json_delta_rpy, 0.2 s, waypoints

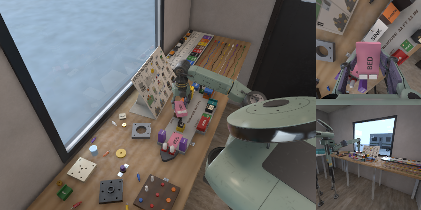R 648 -229 948, 0 0 -100, -54 -84 0, 57. Base. Camera 70 491 1814, 53 -50 -69, -69 -72 0

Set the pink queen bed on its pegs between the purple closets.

{"arm": {"position": {"x": -10.5, "y": 60.2, "z": 45.0}, "rotation": {"roll": 0.0, "pitch": -0.1, "yaw": -14.8}, "grip": 0.41}, "base": {"forward": 0.1, "left": -0.6, "turn_left": 0.0}}
